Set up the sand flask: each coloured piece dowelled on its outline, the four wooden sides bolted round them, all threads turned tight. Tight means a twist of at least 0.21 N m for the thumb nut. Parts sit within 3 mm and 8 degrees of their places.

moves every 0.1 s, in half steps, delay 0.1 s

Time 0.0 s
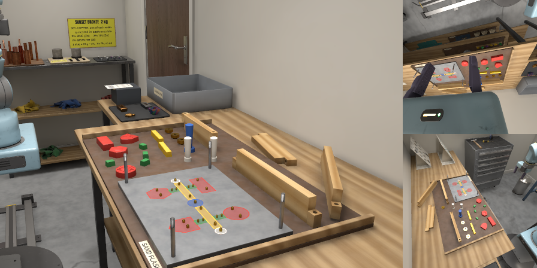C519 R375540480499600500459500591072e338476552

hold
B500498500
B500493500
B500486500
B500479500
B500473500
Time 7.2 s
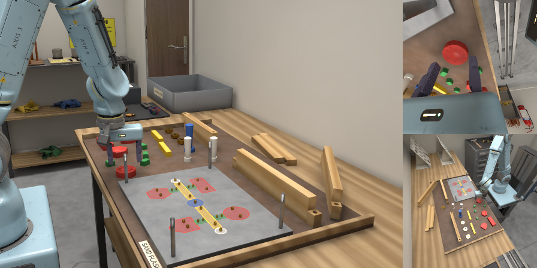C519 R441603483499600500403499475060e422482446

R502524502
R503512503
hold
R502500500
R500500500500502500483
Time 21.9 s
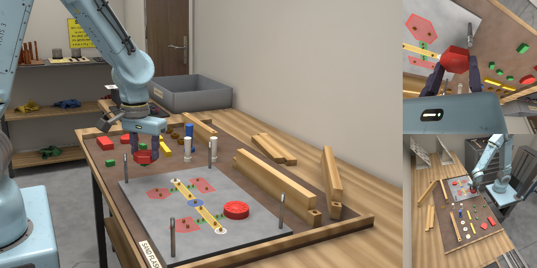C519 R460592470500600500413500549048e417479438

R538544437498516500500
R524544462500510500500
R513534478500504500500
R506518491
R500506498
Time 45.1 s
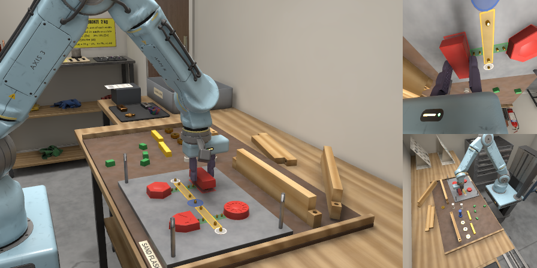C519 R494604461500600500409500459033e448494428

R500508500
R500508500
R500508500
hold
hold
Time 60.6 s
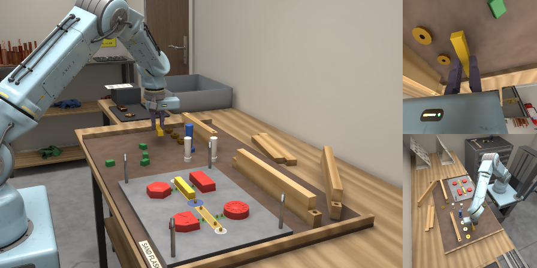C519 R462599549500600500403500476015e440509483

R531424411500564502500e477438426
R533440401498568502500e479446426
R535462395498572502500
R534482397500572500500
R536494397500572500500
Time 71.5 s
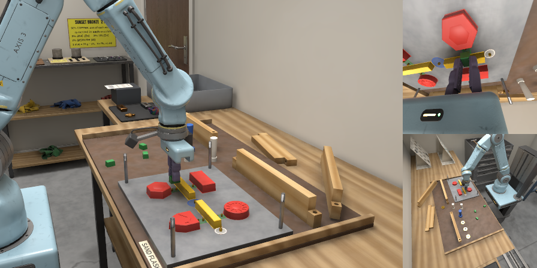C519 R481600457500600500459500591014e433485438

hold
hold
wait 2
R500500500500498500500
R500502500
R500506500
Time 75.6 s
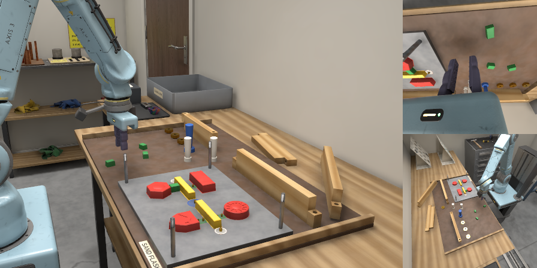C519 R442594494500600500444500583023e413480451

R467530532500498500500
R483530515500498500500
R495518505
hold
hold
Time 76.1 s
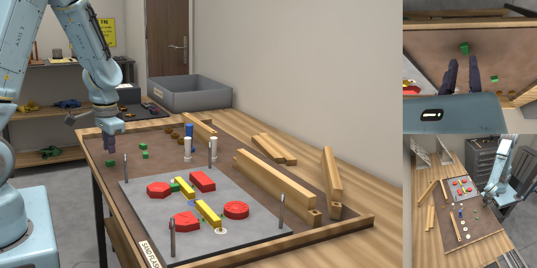C519 R434600502500600499442500581023e414483459

hold
R500516500
R500532498502498500500
R500538498
R500534498
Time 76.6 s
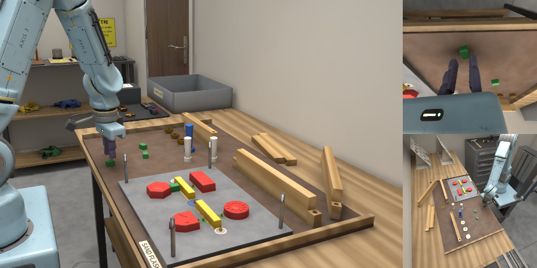C519 R434605502500600500441500581023e416484461

R502522500
R502510498
R501504496
hold
hold
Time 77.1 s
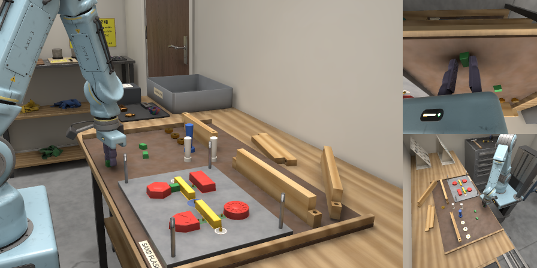C519 R434609502500600500441499581023e419486465

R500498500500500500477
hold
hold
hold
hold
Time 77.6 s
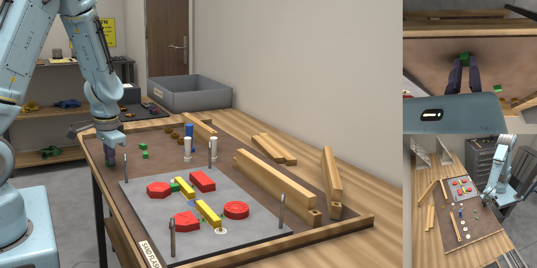C519 R434609502500600500441500581014e419486464

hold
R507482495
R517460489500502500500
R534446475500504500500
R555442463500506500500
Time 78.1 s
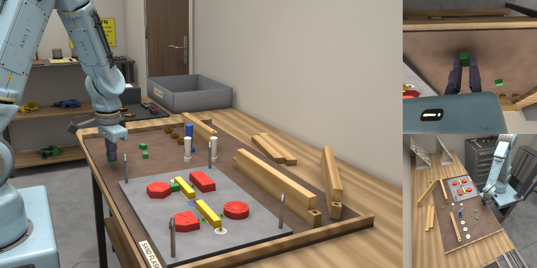C519 R437603500500600500442500581015e417484461

R572456450500508500500
R581474444500510500500
R588490441500510500500
R589496439498510500500
R589500439498510500500
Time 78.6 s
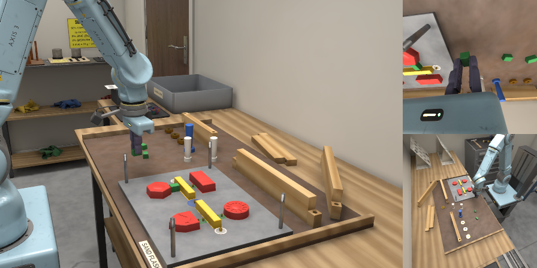C519 R458595485500600501449499586014e419481448

R586502441500510500500
R589502439500510500500
R587502439500508500500
R584504442500508500500
R572510450498506500500
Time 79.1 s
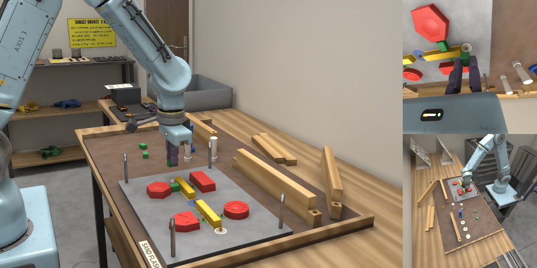C519 R482595468499600500457499590014e430485442

R548520467498504498500
R526528483
R507520495
R502508500
hold
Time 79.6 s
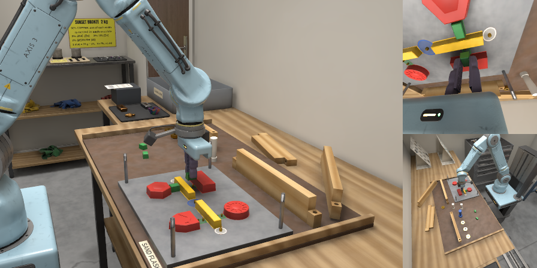C519 R491600462500600500459500591014e439489440

R500500500
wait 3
R498500498
R498504498
R500508500
R500510500
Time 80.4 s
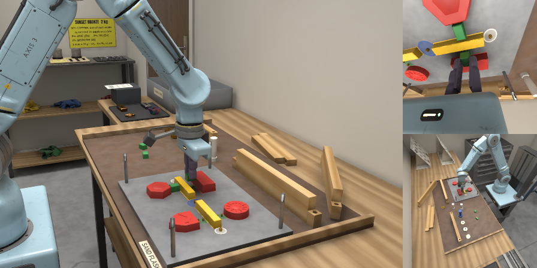C519 R491601461500600500459500591014e439489440

R500510500
R500508500
R500510500
R500510500
R500510500
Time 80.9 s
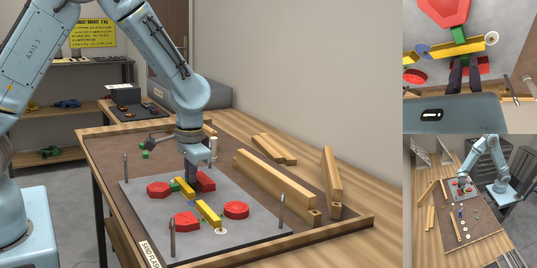C519 R491603461500600500459500591014e441490441

R500510500
R500510500
R500508500
hold
hold
R500500500
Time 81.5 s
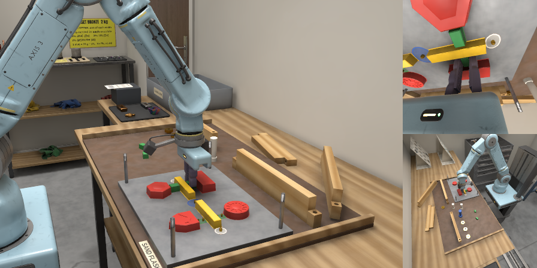C519 R491606461500600500459500591014e442491441

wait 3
R500500500500500500510
R500500500500500500505
hold
hold
R500492500
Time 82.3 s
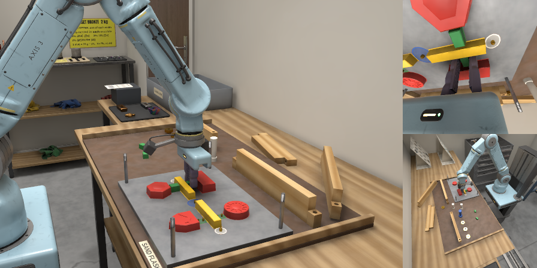C519 R491606461500600500459500591019e442491441

R500474502
R494456511500494500500
R476450534500480500500
R461454559500462500500
R447472577500446500500
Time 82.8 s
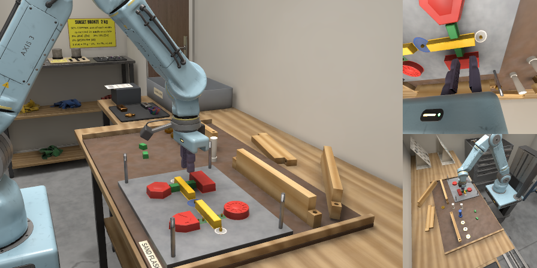C519 R487596466500600500450500586019e436488441

R441490586500436502503
R443498586500434500500
R446500583500432500500
R447500577500434500500
R446502579502434500500
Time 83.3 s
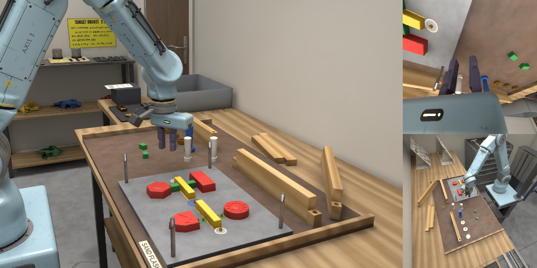C519 R472593489500600499409500541022e430486447

R443502584502434500500
R443504584500436500500
R448512579500446500500
R458520565500460500500
R473530539500476500500
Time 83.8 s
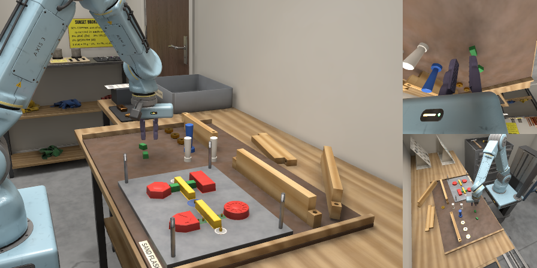C519 R458596511500600500401500485022e431488456

R488530516502490500500
R497518503
R500504502500500500500
R500500500
hold
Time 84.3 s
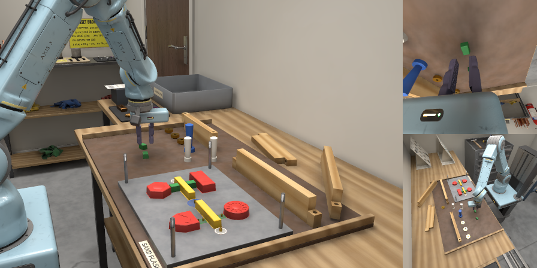C519 R455600515500600500403500478022e434492461

hold
hold
R500516500
R500532500
R500536500
R502532500
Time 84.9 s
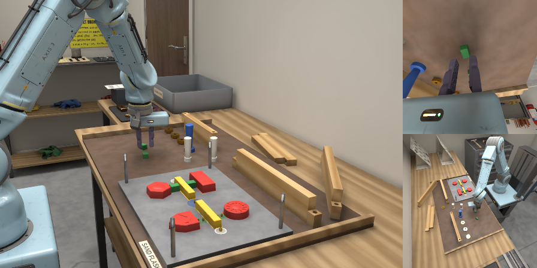C519 R455604515500600500403500478022e435493463

R502522500
R502512500
hold
hold
R500500500500500500478
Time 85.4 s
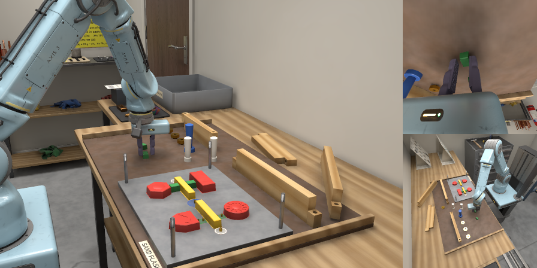C519 R456609515500600500403500478022e437495465

hold
hold
hold
hold
hold
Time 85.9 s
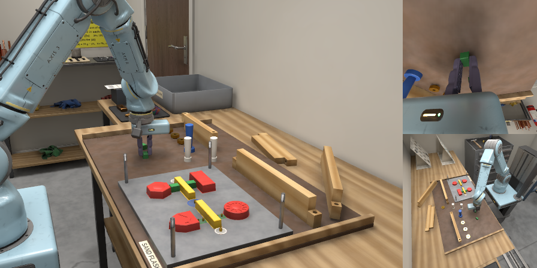C519 R456609515500600500403500478014e437495465

hold
hold
R504482493
R508462483500504500500
R516448463500514500500
R527444442500524502500
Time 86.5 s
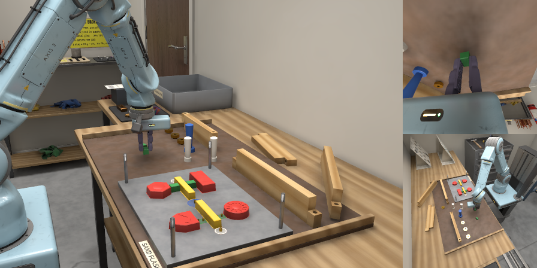C519 R457603513500600500402500480014e436493462

R538454416500536502500
R546472399500542500500
R550488390500546500500
R550496390498550500500
R552500388498554500500
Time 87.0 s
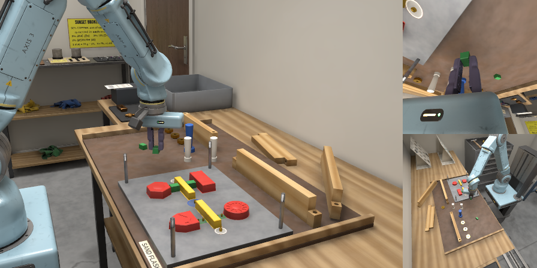C519 R468595487499600500402499518014e430485446

R550500390500554500500
R550500388500554500500
R550500388498554500500
R550500390498552500500
R550502390500550500500
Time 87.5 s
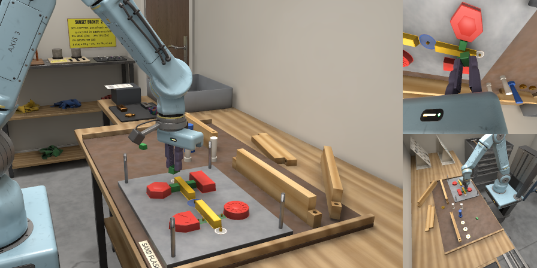C519 R482595456500600500424500565014e430484435

R552502392500546500500
R550502392500542500500
R543508405498534500500
R534516425498526500500
R522524454500516500500
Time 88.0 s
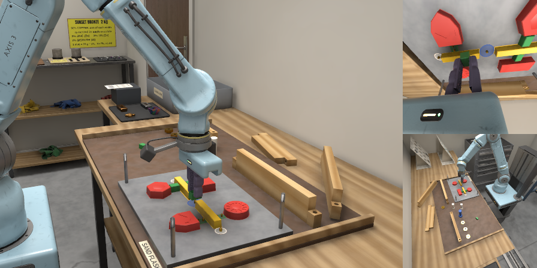C519 R494596428499600500454500589014e436486425

R511528478500508500500
R504518493
R500508500
hold
hold
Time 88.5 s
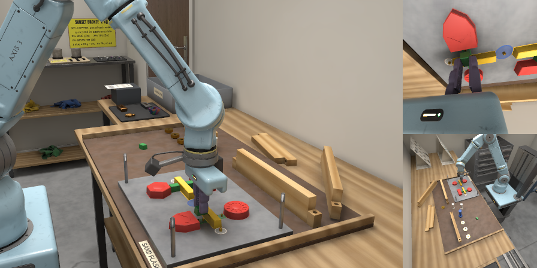C519 R496601423499600500459500591014e441489423

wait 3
R500502498
R500506498
R500508498
R500510500
R500512500
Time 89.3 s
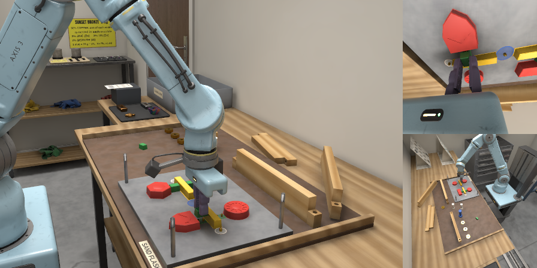C519 R496602423499600500459500591014e441490423

R500512500
R500510500
R500510500
R500512500
hold
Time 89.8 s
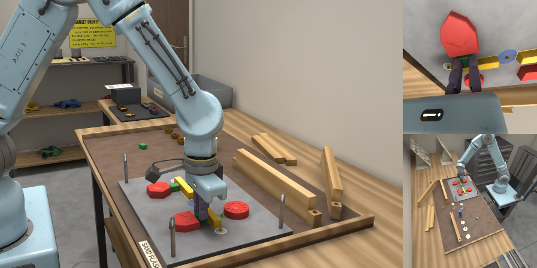C519 R496605423499600500459500591014e443491422

hold
R500502500500500500510
R500502500500500500505
hold
hold
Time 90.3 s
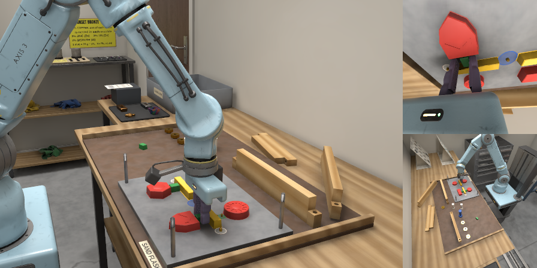C519 R496606423499600500459500591024e444491423

R500498500
R500480502
R498456508500498500500
R487446534500486500500
R472450564500474500500
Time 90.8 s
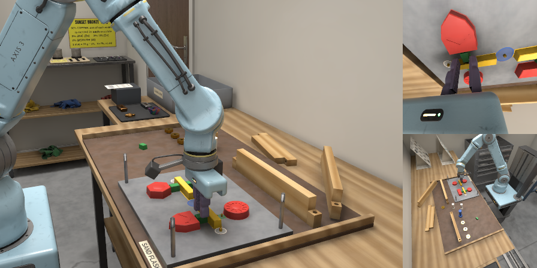C519 R496601423499600500459500591019e441489423

R460470590500462500500
R454488609500452500503
R453498617500444500500e482492529
R451498616500440500500
R451500616500436500500
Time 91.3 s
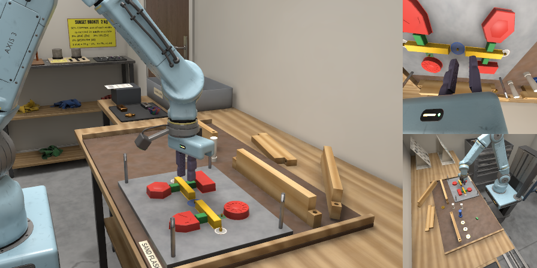C519 R486594448500600500427500569022e431484431

R451502616502434500500
R451500614502434502500
R452500612500432500500
R453500615500432500500
R450500618502432500500
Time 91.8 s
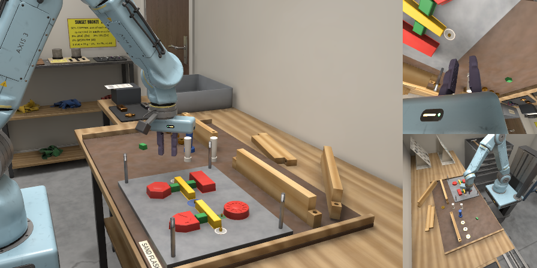C519 R473594480500600499401500513022e430485441

R450500618502434500500
R453500615500438500500
R454500613500444500500
R454502613502448500500
R458510600502458500500
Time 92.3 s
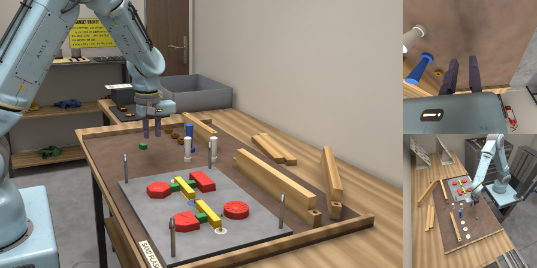C519 R460594513500600499412499453022e434490455

R466518583500468500500
R477526552500480500500
R488532526500490500500
R498522508
hold
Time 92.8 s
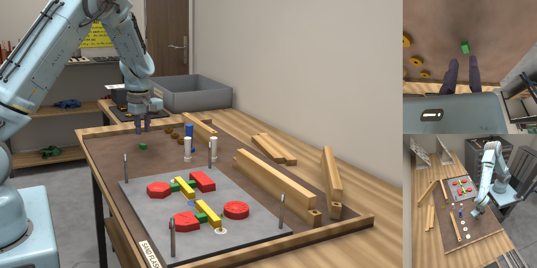C519 R452599532500600499428499431022e438498469

R500500498
hold
hold
hold
R500516500
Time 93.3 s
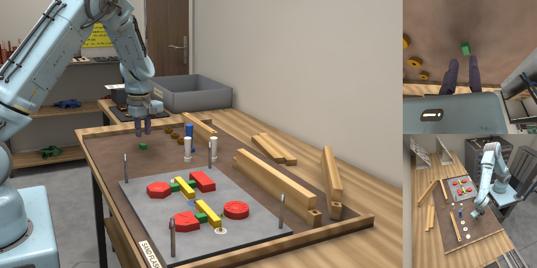C519 R452600532500600499428499431022e438498469

R500532500502500500500
R500538500
R498534500
R500522502
R502512502
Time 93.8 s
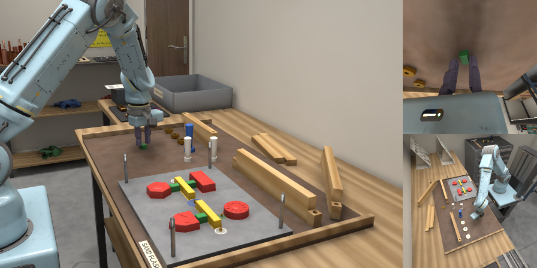C519 R452608532499600500428500431022e441501472

hold
hold
R502500500500500500478
hold
hold
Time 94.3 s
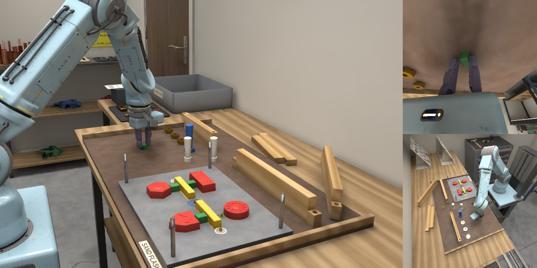C519 R452609532499600500428500431019e441502473

hold
hold
hold
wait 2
R504480493500502500500
R508460481500506500500
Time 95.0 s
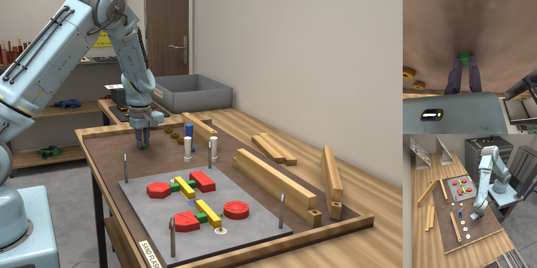C519 R452609532499600500428500431015e441503473

R519446461500518500500
R531444441500530500500
R545454415500542500500
R552474399498548500500
R558490392498554502500
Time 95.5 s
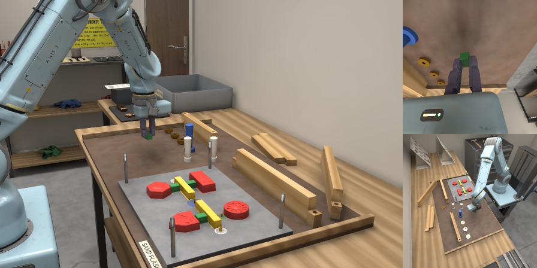C519 R459596519500600501414500449015e436493459

R558498392500560502500
R558500390500562500500
R558500392498564500500
R558500392498566500500
R559500388500566500500
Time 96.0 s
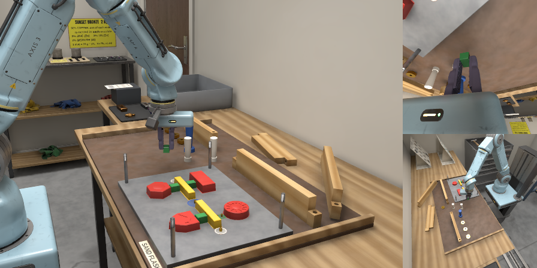C519 R475595488499600500400499504015e434487445

R559500386500566500500
R561502388498566500500
R557502394498562500500
R558500390500560500500
R558500390500556500500
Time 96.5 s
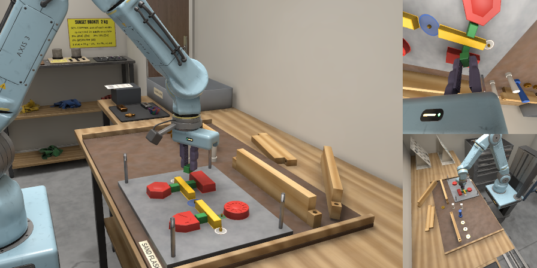C519 R490595457499600500422500562015e436487434

R557502396500550500500e527514459
R551508406498540500500
R541516421498532500500
R526524454500518500500
R513526478500510500500
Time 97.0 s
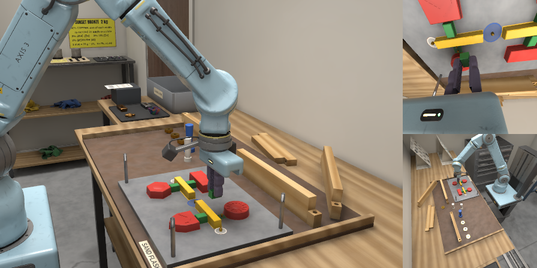C519 R504597430499600500455500589015e444491425

R504518493
hold
R500502500
hold
hold
